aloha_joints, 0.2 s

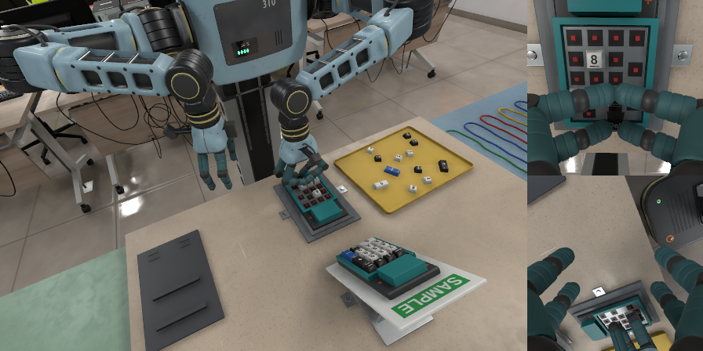R joints 116 64 -116 130 -83 81 89, 368 -216 134, 0 0 -100, -90 43 0, 70, tips 19 -43 131, 19 43 131, -19 43 131, -19 -43 131. L joints 91 9 -106 98 -102 75 2, 419 -43 44, 18 0 -98, -1 -100 0, 0, tips 19 6 108, 19 -7 109, -19 -10 110, -19 10 109. Torso joints 699. Base. Camera 817 -248 543, -67 18 -72, 39 91 -13
[1.586, 0.149, -1.846, 1.704, -1.779, 1.302, 0.029, 0.00, 0.019, 0.006, 0.108, 0.019, -0.007, 0.109, -0.019, -0.010, 0.110, -0.019, 0.010, 0.109, 2.030, 1.111, -2.029, 2.269, -1.444, 1.413, 1.545, 0.63, 0.019, -0.043, 0.131, 0.019, 0.043, 0.131, -0.019, 0.043, 0.131, -0.019, -0.043, 0.131, 0.699, 0.000, 0.000, 0.000]

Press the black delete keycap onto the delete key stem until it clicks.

[1.570, 0.144, -1.861, 1.698, -1.796, 1.288, 0.035, 0.00, 0.019, 0.005, 0.108, 0.019, -0.005, 0.107, -0.019, -0.007, 0.107, -0.019, 0.007, 0.107, 2.030, 1.111, -2.029, 2.269, -1.444, 1.413, 1.545, 0.63, 0.019, -0.044, 0.131, 0.019, 0.043, 0.131, -0.019, 0.043, 0.131, -0.019, -0.043, 0.131, 0.699, 0.000, 0.000, 0.000]
